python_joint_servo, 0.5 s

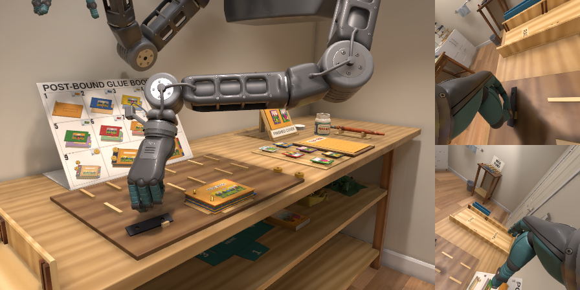R joints 33 23 -14 126 23 -114 26, 506 -215 432, 0 0 -100, 100 0 0, 96, tips 15 -12 123, 21 106 124, 4 106 125, -13 107 122. L joints 26 11 -51 78 1 -82 77, 516 71 48, -18 -8 -98, -86 -48 19, 0, tips 18 -41 106, 19 -53 108, 7 -44 66, -10 -42 59. Torso joints 592. Base. Camera 883 596 333, -71 -67 -24, -69 73 0
right.servo_j([0.583, 0.394, -0.243, 2.192, 0.402, -1.996, 0.460])
right.gripper.move(0.096)
right.move_thumb(0.015, -0.012, 0.123)
right.move_index(0.021, 0.106, 0.124)
right.move_middle(0.004, 0.106, 0.125)
right.move_ring(-0.013, 0.107, 0.122)
left.servo_j([0.451, 0.197, -0.898, 1.367, 0.021, -1.429, 1.341])
left.gripper.move(0.000)
left.move_thumb(0.018, -0.041, 0.106)
left.move_index(0.019, -0.053, 0.108)
left.move_middle(0.007, -0.044, 0.066)
left.move_ring(-0.010, -0.042, 0.059)
torso.move(0.592)
base.move(0.000, 0.000, 0.000)

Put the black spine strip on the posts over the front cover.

left.servo_j([0.427, 0.434, -1.048, 1.582, 0.074, -1.041, 0.922])
left.gripper.move(0.001)
left.move_thumb(0.018, -0.042, 0.105)
left.move_index(0.019, -0.051, 0.107)
left.move_middle(0.007, -0.044, 0.068)
left.move_ring(-0.010, -0.041, 0.060)
